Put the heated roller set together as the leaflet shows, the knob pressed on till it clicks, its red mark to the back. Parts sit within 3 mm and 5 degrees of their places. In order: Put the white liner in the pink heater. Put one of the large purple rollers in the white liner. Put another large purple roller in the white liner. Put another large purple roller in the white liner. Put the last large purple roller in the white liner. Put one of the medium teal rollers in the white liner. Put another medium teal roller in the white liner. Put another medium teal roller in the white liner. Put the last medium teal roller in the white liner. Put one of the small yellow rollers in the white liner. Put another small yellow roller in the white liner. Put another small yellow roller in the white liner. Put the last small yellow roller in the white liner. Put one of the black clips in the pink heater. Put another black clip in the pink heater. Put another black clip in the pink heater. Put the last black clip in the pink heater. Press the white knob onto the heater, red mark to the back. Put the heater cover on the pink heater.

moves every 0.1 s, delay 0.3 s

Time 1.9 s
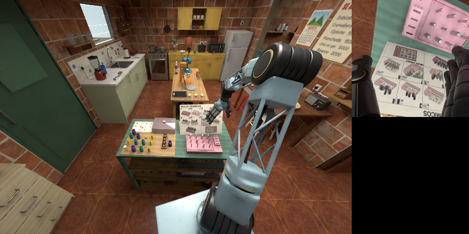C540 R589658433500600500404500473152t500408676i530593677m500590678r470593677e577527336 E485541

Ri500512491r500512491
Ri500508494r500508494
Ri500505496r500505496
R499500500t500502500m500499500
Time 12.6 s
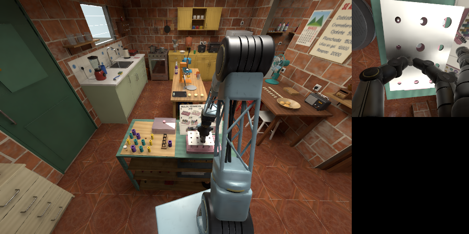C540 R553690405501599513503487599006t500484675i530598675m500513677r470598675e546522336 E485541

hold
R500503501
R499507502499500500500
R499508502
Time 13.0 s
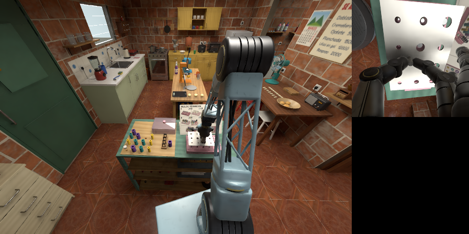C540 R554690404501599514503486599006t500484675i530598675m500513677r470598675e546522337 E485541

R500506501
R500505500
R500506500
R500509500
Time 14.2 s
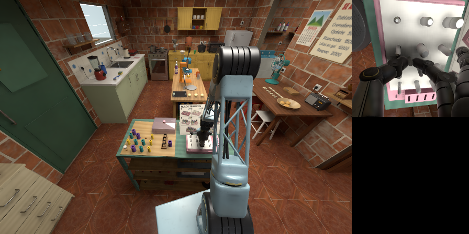C540 R554703405501599513503487599006t500484675i530598675m500513677r470598675e547529347 E485541

hold
hold
Rt500507498i500499500m500489496r500499500
Rt500501500i500501500m500499500r500501500
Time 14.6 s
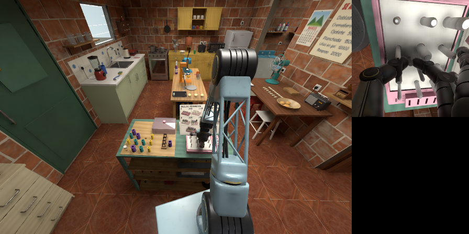C540 R553706405501599513503487599006t500484675i530598675m500513677r470598675e548531349 E485541

Rt500499500i500501500m500501500r500501500
hold
Rt500499499i500499500m500500499r500499500
Rt500499500m500501500
Rt500495500i500501499m500505500r500501499
Rt500490500i500514492m500510500r500514492
Rt500487500i500516490m500512500r500516490
Rt500487500i500516489m500512500r500516489
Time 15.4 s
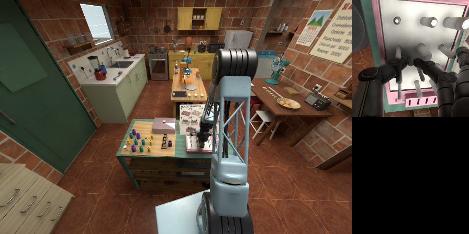C540 R553706405501599513503487599010t500482675i530598675m500516678r470598675e548531350 E485541

Ri500514490m500509500r500513490
Ri500511492r500511492
Rt500497500i500507494r500507494
Rt500497500r500504497
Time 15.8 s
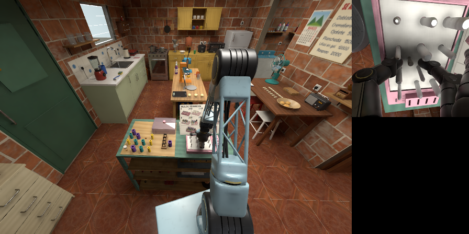C540 R553706405501599513503487599034t500471675i530613666m500528678r470613666e548531350 E485541

R500496500t500497501i500502498
R500488500i500503497
R500477500t500500501i500503497
R500468499t500501500i500505496
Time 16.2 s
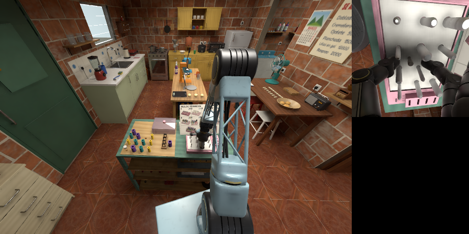C540 R553706405501599513503487599044t500466675i530621660m500533678r470624658e548531350 E485541

R496466500500499500500
R489472501499497500500
R478483502499495500500
R467495503499492500500
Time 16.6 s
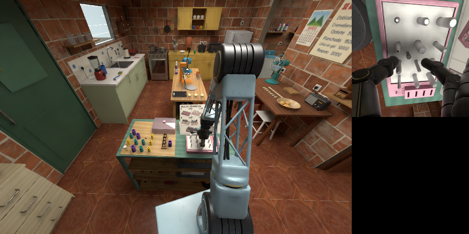C540 R554697405501599513503487599045t500464676i530620661m500533678r470625657e547525342 E485541

R458503503499490500500
R452507504499489500500
R450508504499489500500
R450508503499489500500
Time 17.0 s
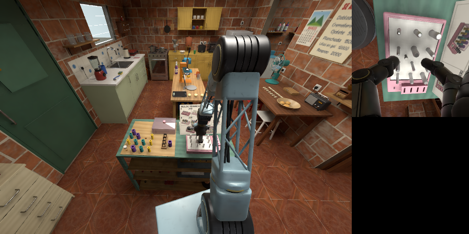C540 R544688406500599513495487599045t500465676i530623658m500533678r470625657e542521336 E485541

R450508503499488500500
R449508504499488501500
R450508503499489501500
R451508504499489500500
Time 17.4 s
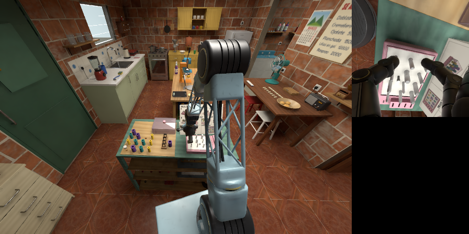C540 R523692407498599511478489597045t500465676i530624658m500533678r470625657e532524339 E485541

R455507503499490500500
R462507502500491500500
R473508502500493500500
R485511501
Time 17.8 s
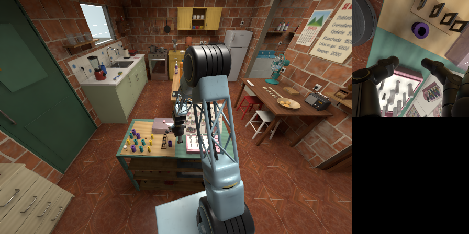C540 R501695408497600508461491592045t500465676i530624658m500533678r470625657e522529344 E485541

R493509501500499501500
hold
hold
R500500500
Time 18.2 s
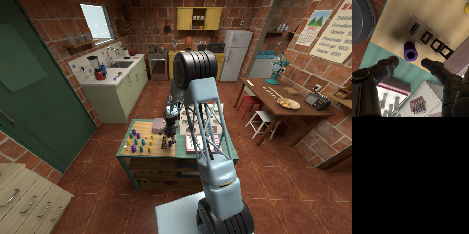C540 R489699409496600507453492588045t500465676i530624658m500533678r470625657e516533347 E485541

hold
hold
R500505500
R500510501
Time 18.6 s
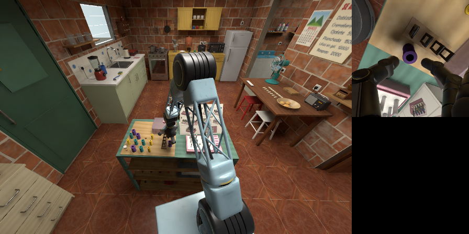C540 R488700409496600507452492587045t500465676i530624658m500533678r470625657e516533348 E485541

R500513501
R501512500501500500500
R500511500
R500509500
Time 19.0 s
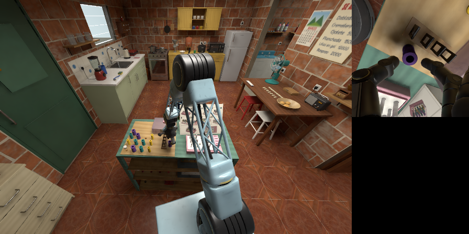C540 R488703409496600507452492587045t500465676i530624658m500533678r470625657e515535349 E485541

R500505500
hold
hold
hold
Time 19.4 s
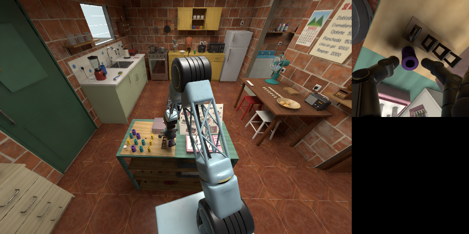C540 R488708409496600508452491587045t500465676i530624658m500533678r470625657e514538352 E485541

Rt500502500i500501499m500499501
Rt500506500m500495501
Rm500492500
Rt500505500m500494500
Rt500505500m500494500
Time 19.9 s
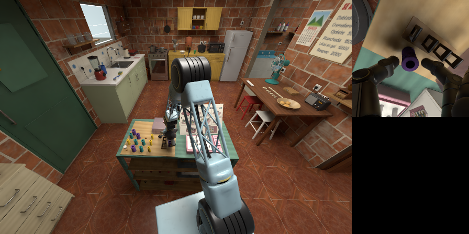C540 R488708409496600508452491587045t500465676i530623658m500533678r470625657e514538352 E485541

Rt500501500m500498500
Rt500507498i500500499m500489497r500498502
Rt500513496i500496503m500480493r500494505
R500499500t500517494i500493505m500475490r500491507
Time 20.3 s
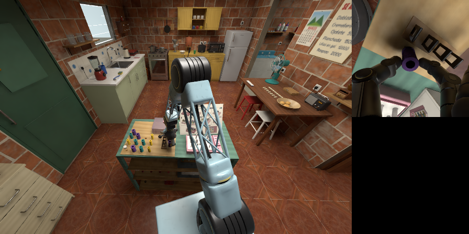C540 R488708409496600508452491587031t500471676i530623659m500526679r470625657e514538352 E485541

R500492500i500494505m500477490r500492506
R501482500t500517494i500496503m500476490r500492506
R503471500i500498501r500492505
R507464500i500498501r500492505
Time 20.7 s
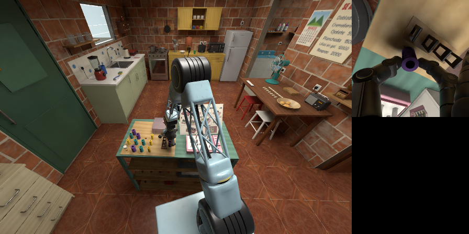C540 R488707409496600508452491587027t500473676i530613667m500523678r470617663e514538352 E485541

R517463500r500492505
R528466501r500492505
R540475501i500504498r500492505
R547484501r500493504
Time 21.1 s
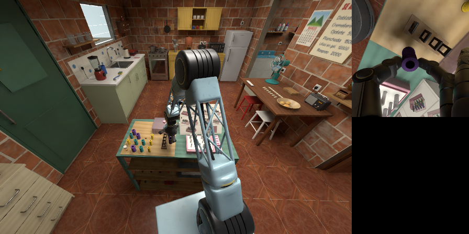C540 R490694409495600509452490587027t500473676i530605672m500523678r470608669e518531345 E485541

R550489502
R550490502
R550492501i500498501
R550492501
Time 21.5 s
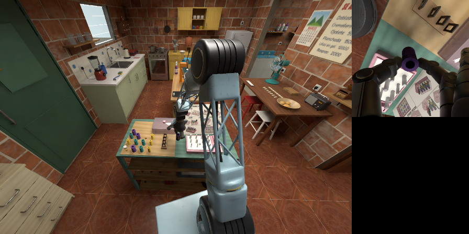C540 R508684410495600509452490587027t500473676i530607671m500523678r470599675e529523338 E485541

R550492501
R547491501t500517494i500497502r500499500
R539493501
R531496501
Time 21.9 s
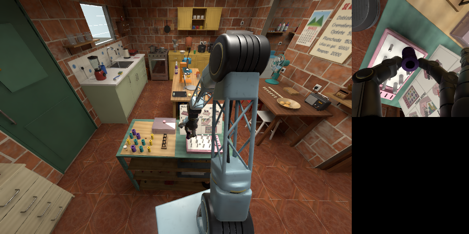C540 R530681411495600508452490587027t500473676i530605672m500523678r470598675e542521335 E485541

R519503501i500500499r500498501
R510508500
R504506500i500499500
R501502500i500495502r500499500
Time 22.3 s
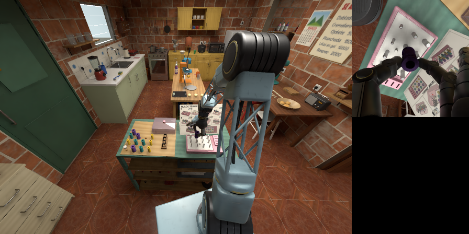C540 R546678411495600508452490587027t500473676i530603673m500523678r470596676e550520332 E485541

Ri500494503m500476491
hold
Ri500495502
R499505500
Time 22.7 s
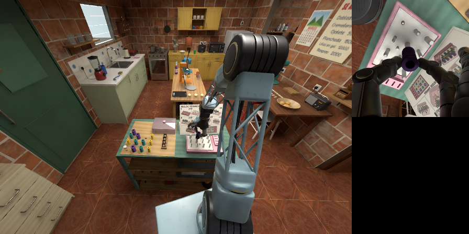C540 R547681411495600508452491587027t500473676i530600674m500523678r470594677e551521334 E485541

R499510500499500499500
R499512500
R498511500
R499509499
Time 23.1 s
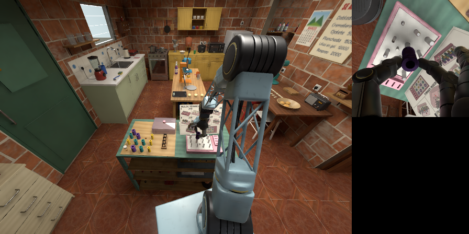C540 R547682411496600508452491587027t500473676i530594676m500523678r470594676e551521335 E485541

R500509500
R501513500
R501517500
R500519500
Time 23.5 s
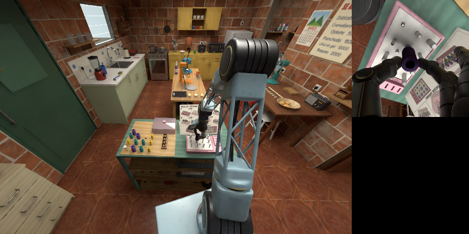C540 R547687411496600507452492587027t500473676i530594676m500523678r470594676e551523339 E485541

R500519500
R500514500
R500509499
hold
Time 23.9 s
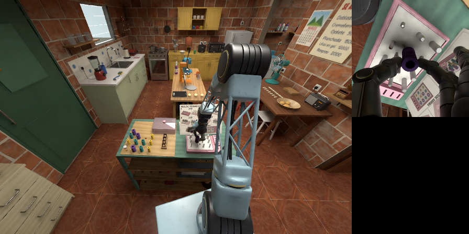C540 R547695411496600507452492587027t500473676i530594676m500523678r470594676e551527344 E485541

hold
hold
Rt500513496m500482494
Rt500504499m500494498
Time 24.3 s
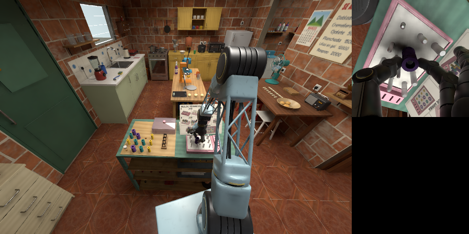C540 R547698411496600507452492587027t500473675i530594676m500523678r470594676e551529347 E485541

Rt500499500m500500501
Rm500501500
Rt500499500
Rt500499500m500500499
Rt500497500m500502500
Rt500493500i500510495m500508500r500510495
Rt500493500i500517491r500519489
Rt500496500i500517491m500505500r500520488
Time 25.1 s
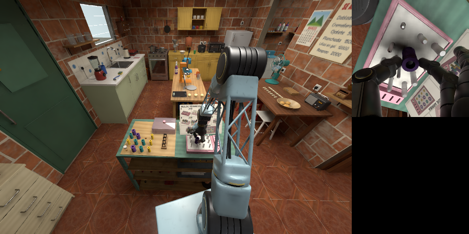C540 R547698411496600507452492587032t500471676i530594676m500526678r470594676e551529347 E485541

Rt500499500i500516489m500501500r500519488
Ri500514489r500513491
R500499500t500501500i500511491r500508494
R500492500r500504497
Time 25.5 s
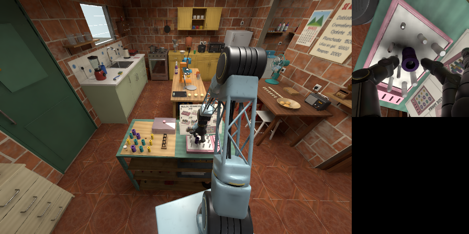C540 R547698411496600507452492587045t500464676i530609669m500533678r470610668e551529347 E485541

R498483500
R493474501i500502499
R485472502r500502498
R472480505
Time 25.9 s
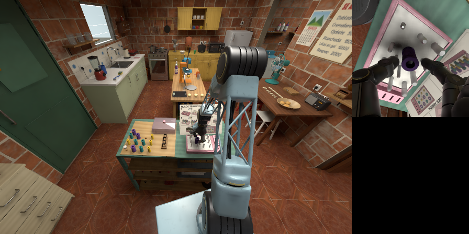C540 R547697411496600507452492587045t500465676i530623658m500533678r470624658e551528346 E485541

R461491506
R453500508
R449504507
R448505508
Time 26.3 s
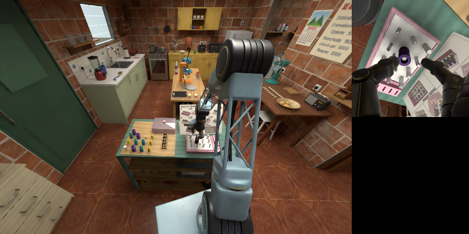C540 R540686412496600508452491587044t500465676i530625657m500533678r470623659e547523339 E485541

R448505508
R448505508
R448505507
R448505507
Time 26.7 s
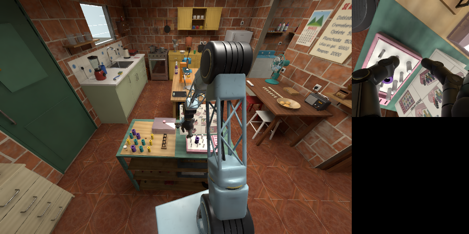C540 R519687415497600507452492588044t500465676i530625657m500533678r470623659e535526342 E485541

R448505507
R448504508
R448504508e469512504
R449505508e469513504
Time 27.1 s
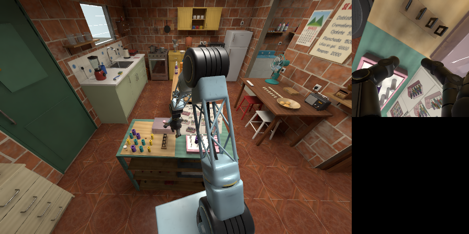C540 R496689419497600507452492588044t500465676i530625657m500533678r470623659e522530345 E485541

R449505508501500501500e471514504
R449505507
R448505507
R448505508
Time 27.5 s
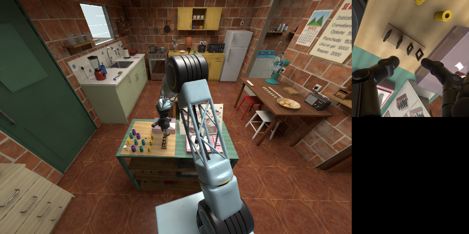C540 R473691422497600507452492588044t500465676i530625657m500533678r470623659e508536348 E485541

R449505508
R449504508
R449504508
R449505507
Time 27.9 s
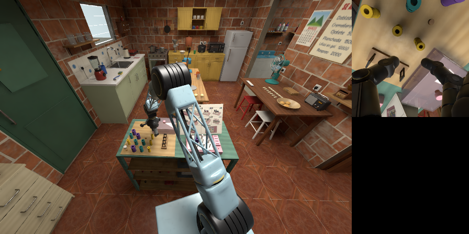C540 R450694425496600507452492588044t500465676i530625657m500533678r470623659e495543350 E485541

R451505507
R457505506
R465505505
R478508503
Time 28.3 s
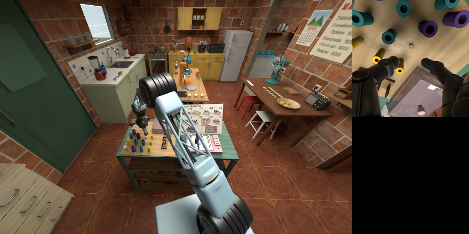C540 R427696428497600507452492588044t500465676i530625657m500533678r470623659e483553351 E485541

R489510502
R497507501
R499502500
hold
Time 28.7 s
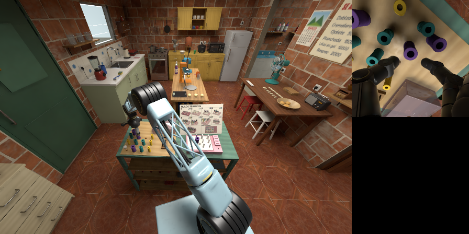C540 R412698430497600507452492588044t500465676i530625657m500533678r470623659e475562352 E485541

hold
R501505500
R502509500500499501500
R501512500
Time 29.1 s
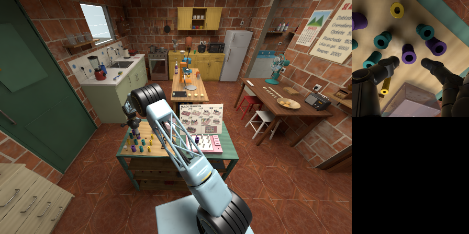C540 R411700431496600507452492588044t500465676i530625657m500533678r470623659e474564353 E485541

R501513501
R501512500
R501509500
R501504500
